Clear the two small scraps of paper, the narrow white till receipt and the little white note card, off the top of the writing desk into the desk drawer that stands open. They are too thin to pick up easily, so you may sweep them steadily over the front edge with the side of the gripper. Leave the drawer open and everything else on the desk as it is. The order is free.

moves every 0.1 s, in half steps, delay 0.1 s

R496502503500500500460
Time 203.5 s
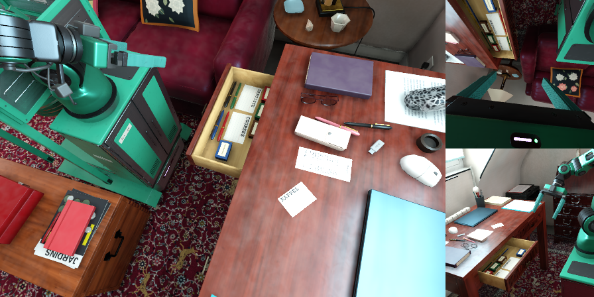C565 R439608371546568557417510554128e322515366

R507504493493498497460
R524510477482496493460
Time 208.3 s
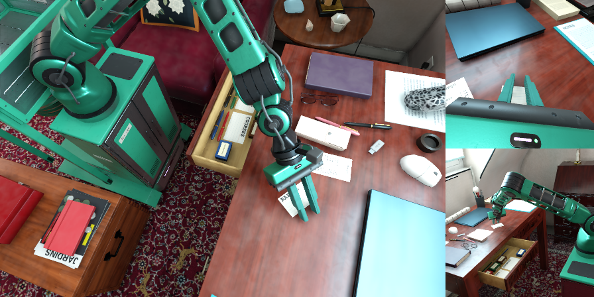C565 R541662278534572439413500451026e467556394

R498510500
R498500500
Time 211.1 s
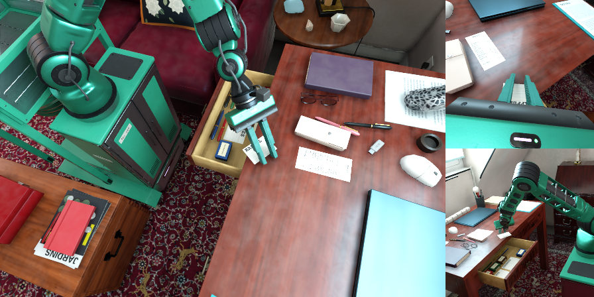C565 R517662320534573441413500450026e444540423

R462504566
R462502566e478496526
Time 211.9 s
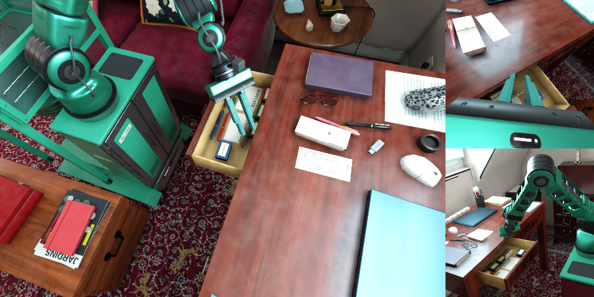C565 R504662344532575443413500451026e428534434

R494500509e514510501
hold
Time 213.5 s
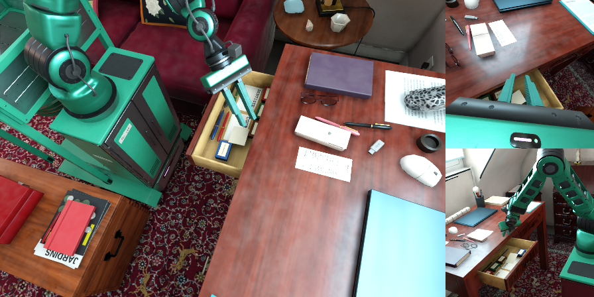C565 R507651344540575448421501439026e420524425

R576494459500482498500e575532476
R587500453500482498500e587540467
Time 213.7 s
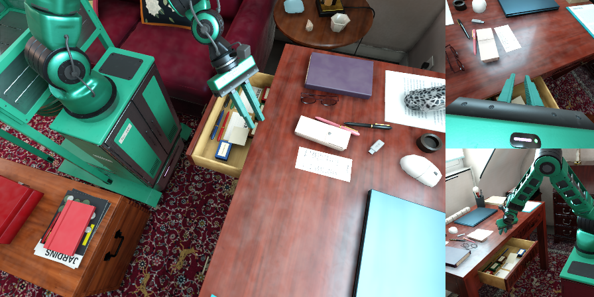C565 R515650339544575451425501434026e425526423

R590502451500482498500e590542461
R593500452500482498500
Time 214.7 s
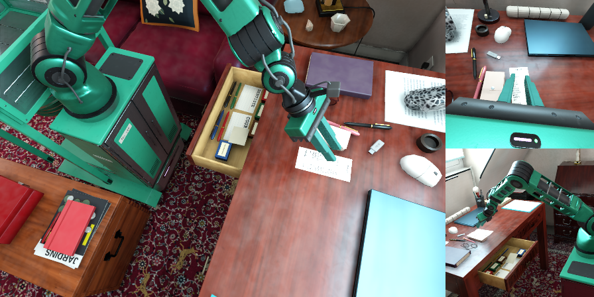C565 R563650314559573465448500414026e455543401

R569518465497482494500
R552530476497482494500e555568445
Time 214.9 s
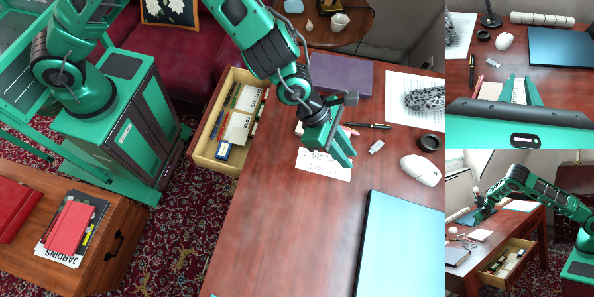C565 R571651309562571468454500411026e460547394

R537538483499486494500e549566456
R523536492499490496500
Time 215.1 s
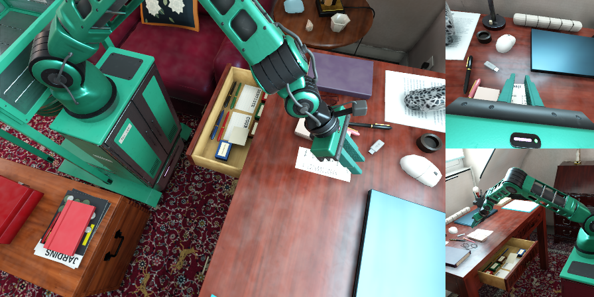C565 R578656306566570472461500408026e466554388

R509522496
hold
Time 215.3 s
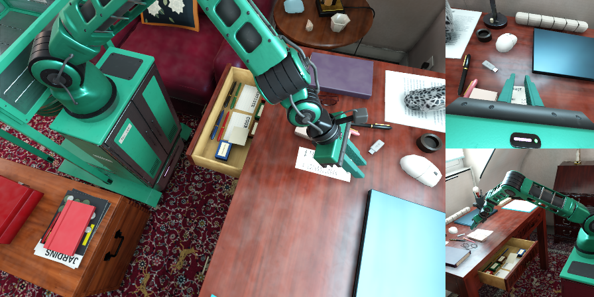C565 R579659306567569473462500407026e468557387

R498498500
hold
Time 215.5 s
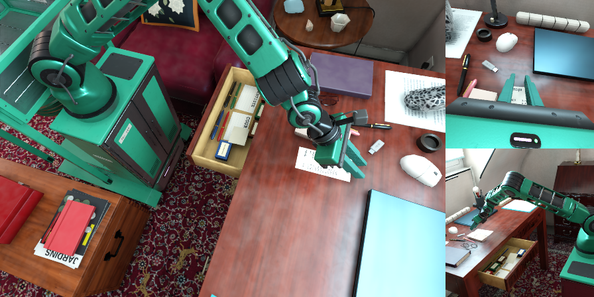C565 R579659306567569473462500407026e468557387

R498502500
R498512498
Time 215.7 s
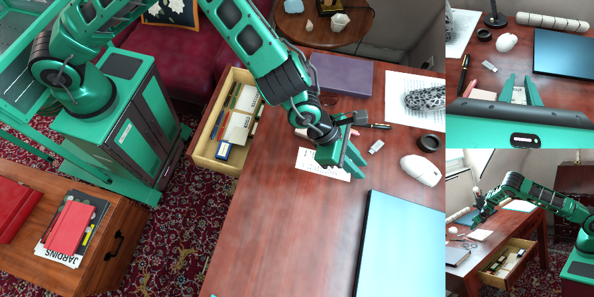C565 R579659306567569473462500407026e468557387

R497520496
R496520499
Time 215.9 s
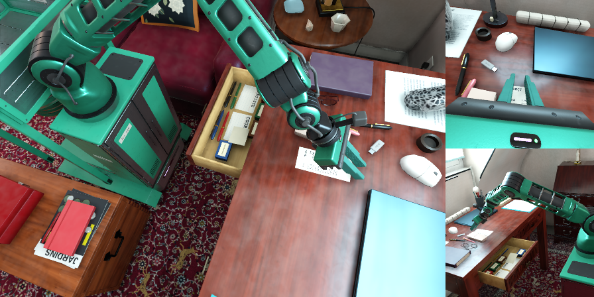C565 R579661305567569473462500407026e469558386

R493512503
R481506508
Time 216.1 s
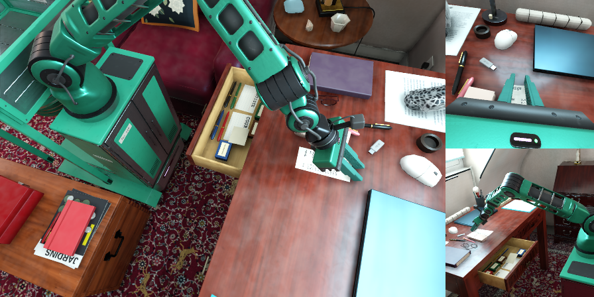C565 R579662305567569473462500407026e469558386

R466506514
R447506522501502504500
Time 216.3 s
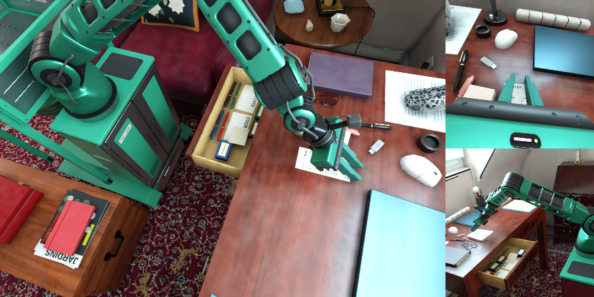C565 R576662306568568473463500407026e468557388

R436506526503502506500
R429506532503500507500e491488516
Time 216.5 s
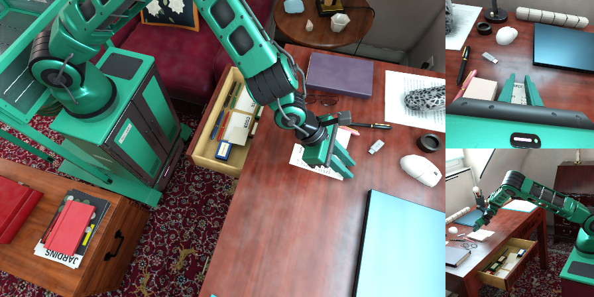C565 R570662309567569473462500408026e465553390

R428506530e491490518
R427506532e489486516
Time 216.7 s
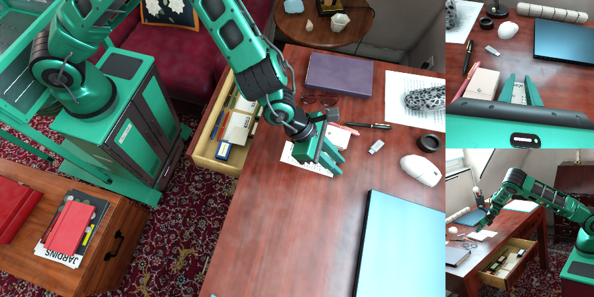C565 R565662311566570473462500407026e464552392

R426506530503500506500e488486512
R426506530
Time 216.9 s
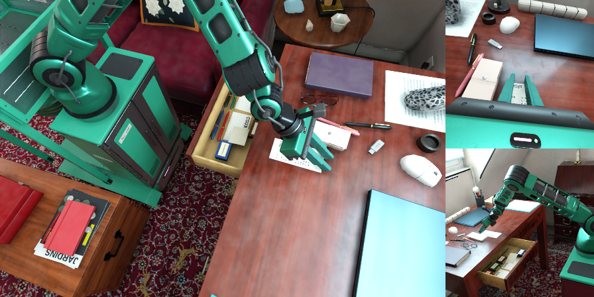C565 R558662314566571473462500407026e461548394

R426506528
R426506530501500504500
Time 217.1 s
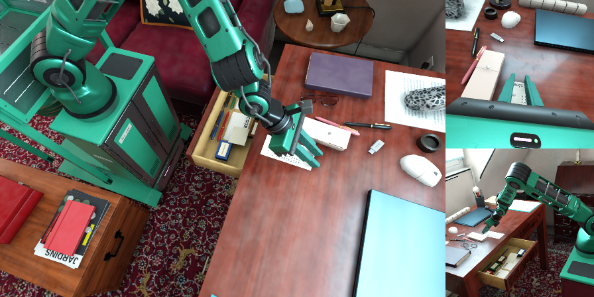C565 R551662317565572474463500407026e458545396

R424506530
R428506530503502506500
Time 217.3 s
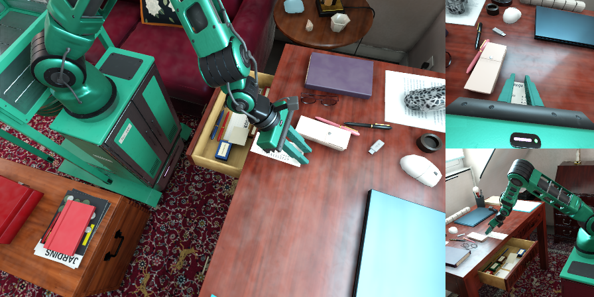C565 R544662320565572474463500407026e455541398

R426506530503500507500e486488511
R427506532
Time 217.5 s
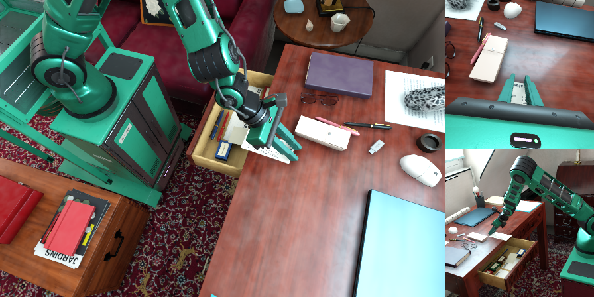C565 R537662322563574474462500407026e451538399

R426506530501500504500
R430504527
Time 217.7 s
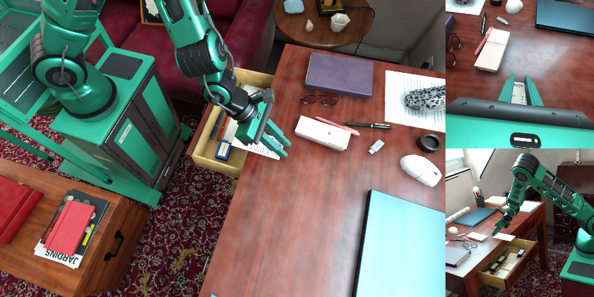C565 R528662326562574475463500407026e446533401

R428502528501500504500
R430500529e483488507
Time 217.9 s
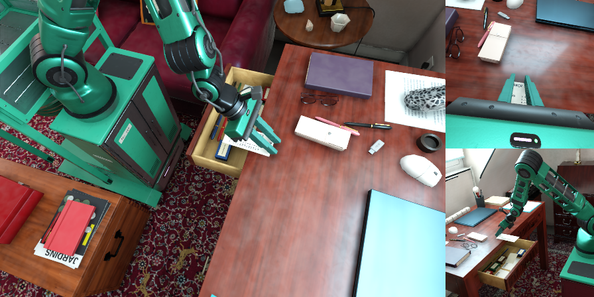C565 R521662329562574475463500407026e442530402

R430500529e483488509
R434500527e485490507
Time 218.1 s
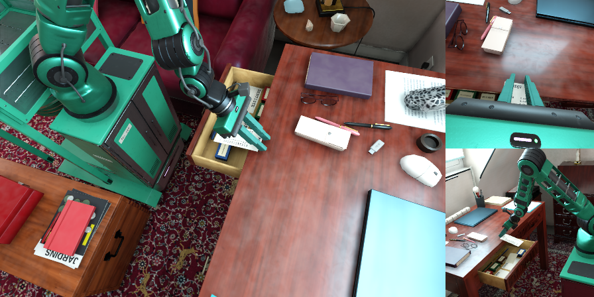C565 R515662331561575475463500407026e440529403

R435502524
R445512521
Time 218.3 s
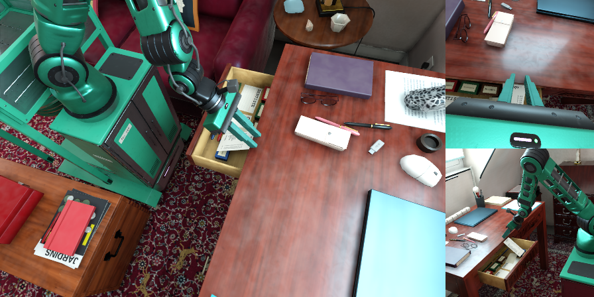C565 R509662334561575475463500407026e437526403

R460522516
R476540511
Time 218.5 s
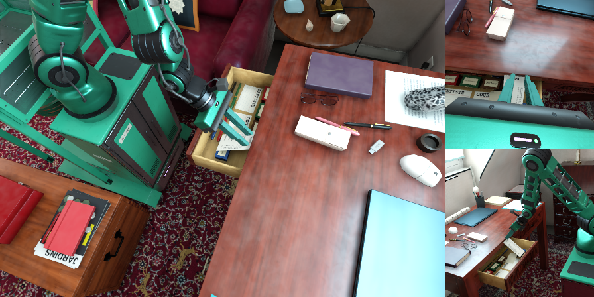C565 R503665336561575475463500407026e435525404

R489550504
R496554501
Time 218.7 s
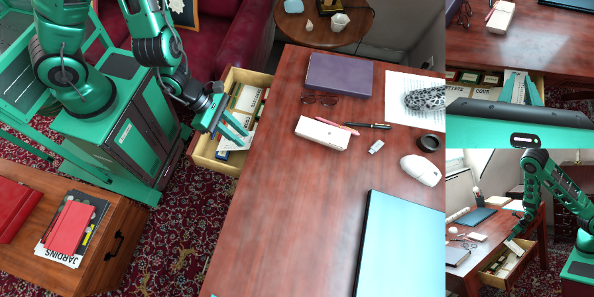C565 R501670337561575475462499407026e440529404

R496544501
R498526500
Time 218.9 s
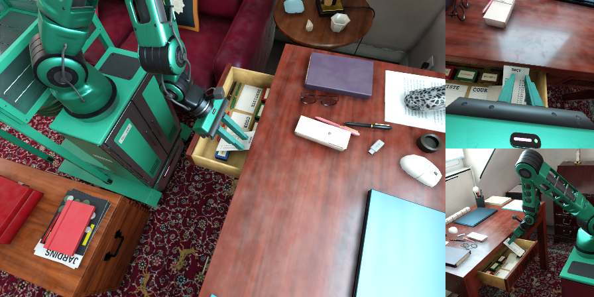C565 R501674337561575475462499407026e443532404

R498508502e521522504
Re513514506
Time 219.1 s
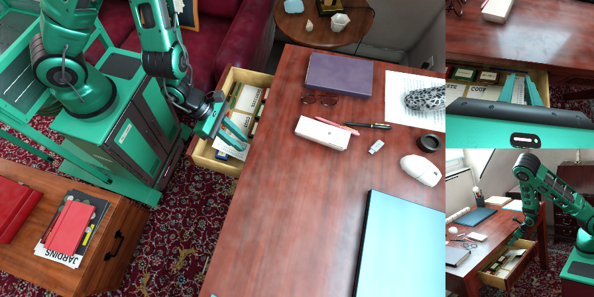C565 R501676337561575475462500407026e447535404

hold
hold
